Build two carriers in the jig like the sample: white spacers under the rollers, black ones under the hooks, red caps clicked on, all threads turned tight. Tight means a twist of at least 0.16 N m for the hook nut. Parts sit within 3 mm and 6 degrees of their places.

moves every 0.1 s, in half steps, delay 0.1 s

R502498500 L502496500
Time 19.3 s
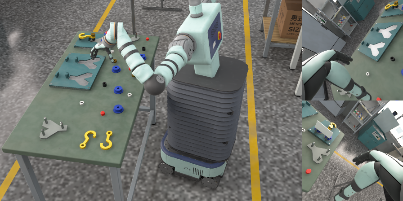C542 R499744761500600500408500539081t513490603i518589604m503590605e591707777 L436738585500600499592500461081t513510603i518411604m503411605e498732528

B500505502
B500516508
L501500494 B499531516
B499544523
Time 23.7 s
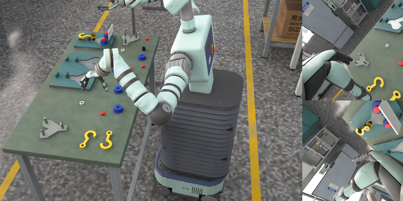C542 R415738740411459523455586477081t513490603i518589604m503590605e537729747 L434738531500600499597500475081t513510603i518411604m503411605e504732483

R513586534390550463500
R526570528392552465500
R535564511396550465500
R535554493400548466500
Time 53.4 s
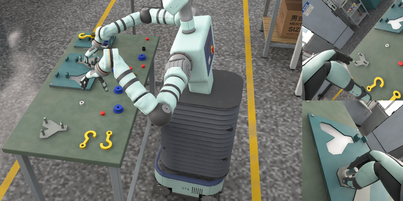C542 R403802664503600496408501462016t513523605i518554606m504550604e486749713 L434738530500600499597500475081t513510603i518411604m503411605e504732483

Rt500498500i500502500m500503500
Rt500495500i500507500m500507500
Rt500495500i500509500m500508501
Ri500509500m500507501
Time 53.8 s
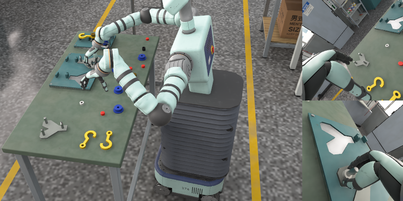C542 R403802664503600496408501462024t513520605i518557605m504556604e486749713 L434738530500600499597500475081t513510603i518411604m503411605e504732483

hold
R502496500i499500500m500503501
R502480500i500498500m500503501
R504460501t500498500i500499500m500505500
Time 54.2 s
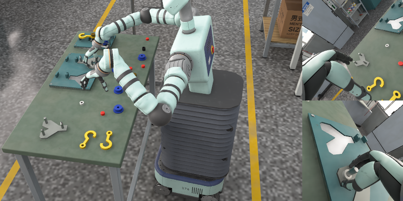C542 R403802664503600496408501462032t513517605i518563605m504560605e486749713 L434738530500600499597500475081t513510603i518411604m503411605e504732483

R510432501t500492500i500506500m500509500
R522416499t500489500i500510500m500511500
R557430494m500508500
R594456489502500500500e539462554
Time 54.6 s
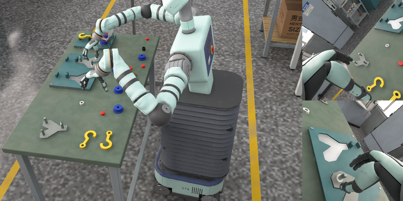C542 R406787663503600496408501462048t513509605i518570606m504571606e487742716 L434738530500600499597500475081t513510603i518411604m503411605e504733483

R614482490504500503500e547470555
R617504488504500501500
R603526488504500501500
R580542491
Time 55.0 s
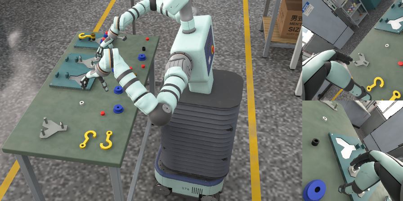C542 R430785661500600499407500462054t513506605i518572605m504573606e497735727 L434738531500600499597500475081t513510603i518411604m503411605e504732483

R549542495
R522536499
R508520499502500500500
R504504501
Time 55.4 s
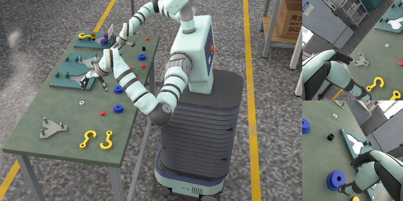C542 R439794660500600500407500462054t513506605i518572605m504573606e501740731 L434738531500600499597499475081t513510603i518411604m503411605e504732483

hold
hold
R502510500
R502526500
R502536500
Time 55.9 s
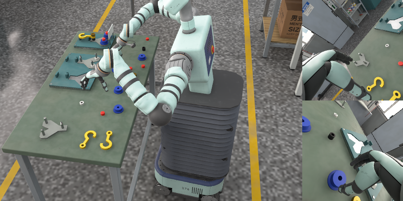C542 R439795660500600501407500462054t513506605i518572605m504573606e501741730 L434738530500600499597500475081t513510603i518411604m503411605e504732483

R502538500t500503500i500498500m500497500
R504532501t500505500i500495500m500495500
R504524501t500505500m500495500
R502512502t500504500i500495500m500495500
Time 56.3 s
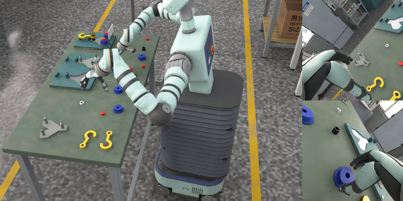C542 R439803659500600500407500462049t513508605i518570605m504570606e501747730 L434738531500600499597500475081t513510603i518411604m503411605e504732483

R502502502t500504500i500495500m500495500
Rt500504500i500495500m500494500
Rt500504500i500495500m500494500
Rt500504500i500494500m500494500
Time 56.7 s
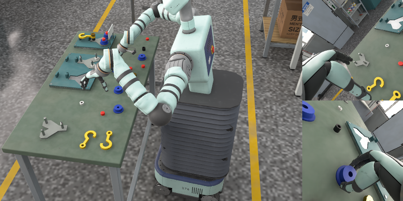C542 R439805660500600501407500462038t513513605i518564606m504564606e501748730 L434738530500600499597500475081t513510603i518411604m503411605e504732483

Rt500501500i500499500m500499500
Rt500506499i500497499m500499499
Rt501511498i500495498m500498498
R502494500t501512498i500494499m500497499
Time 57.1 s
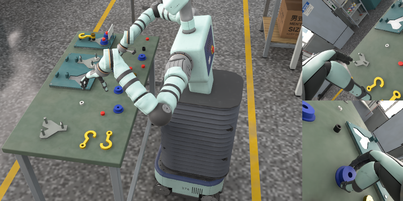C542 R439805660500600501407500462036t513514605i518562605m504562606e501748730 L434738530500600499597500475081t513510603i518411604m503411605e504732483

R502478500t501512498i499492499m500495499
R502456502
R499428504
R493408509t500511498
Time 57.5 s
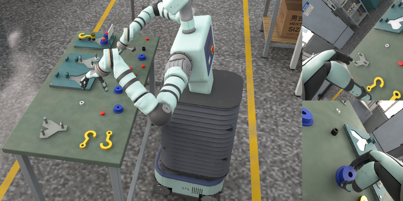C542 R439799660500600501407500462034t513515604i517562605m503562605e501745730 L434738531500600499597500475081t513510603i518411604m503411605e504732483

R462420529
R428444553
R410470566
R405488572
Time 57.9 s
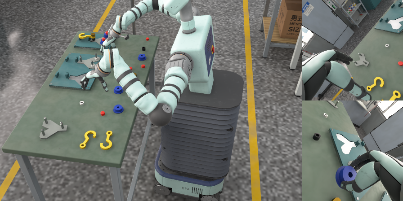C542 R427784668500600500407500462034t513515604i517561605m503561605e500735731 L434738530500600499597500475081t513510603i518411604m503411605e504732483

R410502568
R423512558
R450520540
R475522523
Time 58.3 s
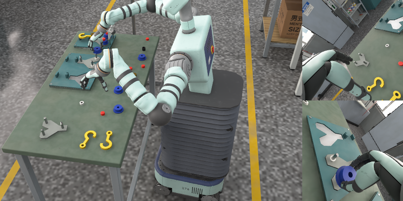C542 R409786681501600500408501462034t513515604i517561605m503561605e495737726 L434738531500600499597500475081t513510603i518411604m503411605e504732483

R490514511
hold
hold
R504498501
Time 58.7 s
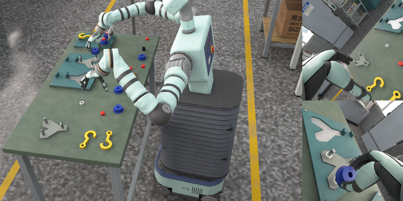C542 R406788683500600500407500462034t513515604i517561605m503561605e494740724 L434738531500600499597500475081t513510603i518411604m503411605e504732483

hold
hold
R504500501
R506504499
R506508499
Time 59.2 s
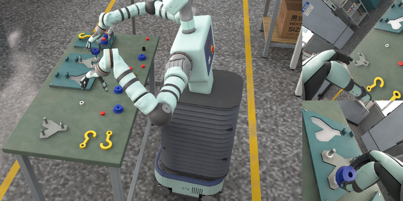C542 R406789683500600500407500462034t513515604i517561605m503561605e494740724 L434738531500600499597500475081t513510603i518411604m503411605e504732483

R504512501
R502520500
R502524500
R502526502
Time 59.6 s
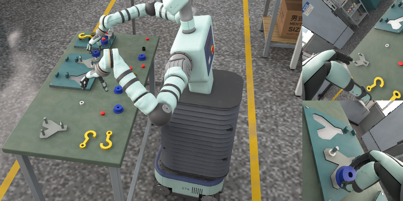C542 R407793683500600500407500462034t512515604i517561605m503561605e494742724 L434738530500600499597500475081t513510603i518411604m503411605e504732483

R504526503t500509499i500495499m500497499
R504516501t500503500i500498500m500499500
Rt500499500i500501500m500501500
Rt500499500i500501500m500501500
